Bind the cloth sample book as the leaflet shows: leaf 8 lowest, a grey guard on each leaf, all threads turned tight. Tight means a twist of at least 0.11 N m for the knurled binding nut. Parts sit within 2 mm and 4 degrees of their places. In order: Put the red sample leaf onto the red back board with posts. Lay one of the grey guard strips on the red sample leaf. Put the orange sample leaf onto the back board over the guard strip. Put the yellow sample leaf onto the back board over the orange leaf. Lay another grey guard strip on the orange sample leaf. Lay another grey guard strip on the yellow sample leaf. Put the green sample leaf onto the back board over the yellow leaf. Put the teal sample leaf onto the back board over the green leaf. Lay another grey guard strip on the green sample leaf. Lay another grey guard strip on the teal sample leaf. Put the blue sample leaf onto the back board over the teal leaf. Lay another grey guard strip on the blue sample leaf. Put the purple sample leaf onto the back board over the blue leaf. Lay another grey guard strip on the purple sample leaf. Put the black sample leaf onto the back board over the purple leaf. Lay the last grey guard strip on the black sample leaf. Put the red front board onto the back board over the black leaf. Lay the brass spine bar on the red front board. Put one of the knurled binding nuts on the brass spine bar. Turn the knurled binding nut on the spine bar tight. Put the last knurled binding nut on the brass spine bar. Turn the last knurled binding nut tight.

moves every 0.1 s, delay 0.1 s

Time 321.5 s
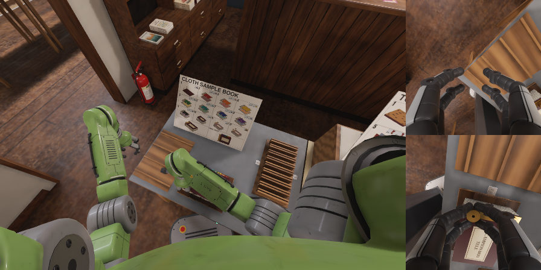C560 R480693299500600500528500596000t519494647i518508647m482510646r482491647e544629255 L416675331500600501595500531034t518525647i518475647m482475647r482525646e441623258 E490560

R501499499500560500500i500501499m500496500r500505500
R501499500500563501500t500503499i500496499m500499500r500501500
R501500500500563500500t500508496i500487495m500492496r500507496
R501500499500563500500t500513493i500480491m500485492r500514492
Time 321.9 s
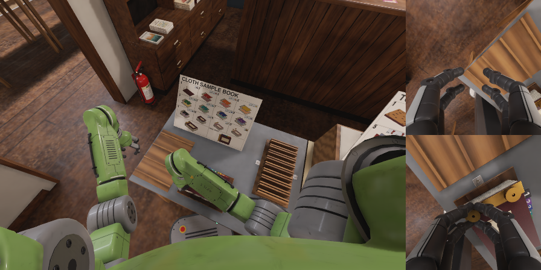C560 R481693300500600500591500541000t519495647i518507647m482508646r482494646e544632255 L416675331500600501595500531034t518525647i518475647m482475647r482525646e441623258 E490560

R500499499500563500500t500515492i500477489m500481490r500518490
R500499499500562500500i500478489
R501499499500562500500
R501499499500563500500
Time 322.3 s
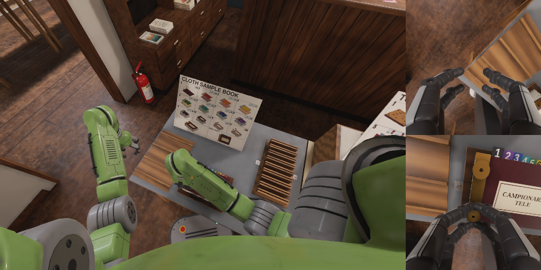C560 R481693299500600500590500456000t519495647i518506647m482504645r482497644e544634255 L416675331500600501595500531034t518525647i518475647m482475647r482525646e441623258 E490560

R501499499500563500500
R501499499500563500500
R501499500500563500500
R501499499500563500500
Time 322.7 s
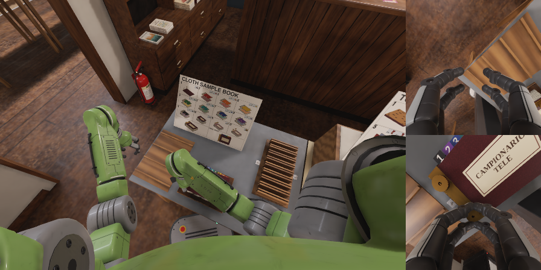C560 R481693299500600500522500402000t519495647i518506647m482504645r482497644e544636255 L416675331500600501595500531034t518525647i518475647m482475647r482525646e441623258 E490560

R501499499500563500500
R501499499500562500500
R501499499500562500500
R501499499500563500500
